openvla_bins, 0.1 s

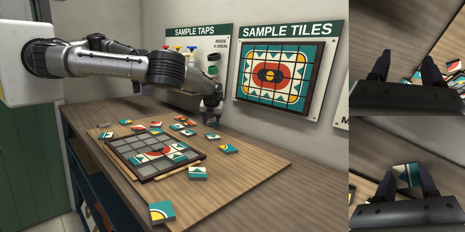R 172 22 966, 12 74 66, 94 12 -31, 47. L -172 -126 1074, -2 95 32, 72 23 -65, 60. Base. Camera 352, 2 -95 -32

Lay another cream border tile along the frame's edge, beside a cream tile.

126 123 125 128 128 128 105 128 128 128 128 128 128 163 128 128 128
